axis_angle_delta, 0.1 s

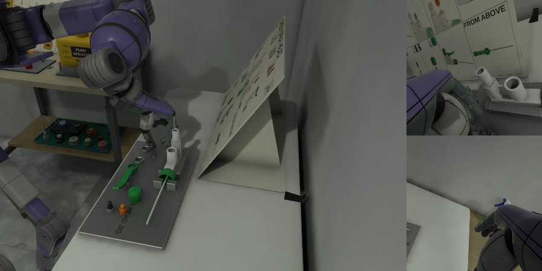R 520 -184 326, 0 0 -100, 100 0 0, 96, tips 15 -12 123, 21 106 124, 4 106 125, -13 107 122. L 537 182 42, 0 -1 -100, -52 -85 1, 14, tips 15 -32 125, 24 -61 126, 7 -61 125, -10 -41 66. Camera 950 -343 508, -41 72 -56, 86 51 3

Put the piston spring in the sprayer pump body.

right position: 0.0 0.0 0.0
left position: -0.1 -0.6 2.0; rotation: 0.93 -0.36 0.05 0.6; gripper: 1.7; thumb: 0.0 0.1 0.0; index: 0.0 -0.3 0.0; middle: 0.0 -0.2 0.0; ring: 0.0 0.0 0.0
